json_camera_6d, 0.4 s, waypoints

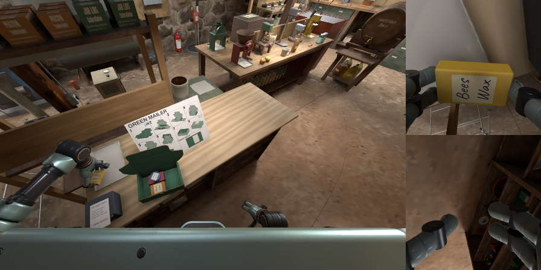R 248 395 709, -3 34 94, -77 -61 19, 30, tips 0 -24 146, 12 23 147, -12 23 147. L -520 204 658, -25 62 74, 8 78 -63, 65, tips 0 41 145, 12 -40 146, -12 -41 146. Base. Head 0 53. Camera 1619, 0 -60 -80
{"right": {"position": [0.248, 0.395, 0.709], "rotation": [-0.638, 0.716, -0.283, -0.769, -0.609, 0.193], "gripper": 0.030, "thumb": [0.000, -0.024, 0.146], "index": [0.012, 0.023, 0.147], "middle": [-0.012, 0.023, 0.147]}, "left": {"position": [-0.520, 0.204, 0.658], "rotation": [0.964, 0.095, 0.248, 0.084, 0.775, -0.626], "gripper": 0.065, "thumb": [0.000, 0.041, 0.145], "index": [0.012, -0.040, 0.146], "middle": [-0.012, -0.041, 0.146]}, "base": [0.000, 0.000, 0.000], "head": [0.000, 0.926]}

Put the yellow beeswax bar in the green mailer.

{"right": {"position": [0.248, 0.395, 0.710], "rotation": [-0.639, 0.716, -0.283, -0.769, -0.610, 0.192], "gripper": 0.030, "thumb": [0.000, -0.025, 0.146], "index": [0.012, 0.022, 0.147], "middle": [-0.012, 0.022, 0.147]}, "left": {"position": [-0.448, 0.242, 0.601], "rotation": [0.883, 0.469, -0.009, -0.356, 0.658, -0.664], "gripper": 0.050, "thumb": [0.000, 0.025, 0.143], "index": [0.012, -0.027, 0.145], "middle": [-0.012, -0.028, 0.145]}, "base": [0.000, 0.000, 0.000], "head": [-0.001, 0.926]}
